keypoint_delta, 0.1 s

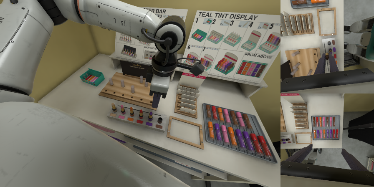R 438 204 86, 0 100 0, 88 0 -47, 128. L 64 336 236, -1 100 0, -25 0 -97, 14. Base. Head 28 49. Camera 1335, 0 76 65, 100 0 0

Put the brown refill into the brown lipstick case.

R500500500500500500500500500 L527522476504500507500500493 B500500500
